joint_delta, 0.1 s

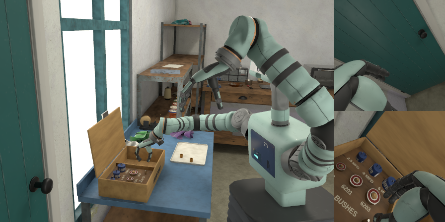R joints 48 65 -31 113 77 -108 103, 538 -315 136, 0 1 -100, 92 -40 0, 29, tips 13 19 104, 18 60 105, 3 60 105. L joints 140 80 -78 81 145 -126 78, 465 290 568, 0 0 -100, -100 0 0, 81, tips 13 10 103, 18 -89 104, 3 -90 105. Torso joints 222. Base. Camera 683 955 758, -19 -94 -28, -98 19 3

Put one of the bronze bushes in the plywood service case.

R429578541558514534504501t500499500i500501500m500501500 L500500500500499500500500 B500500500
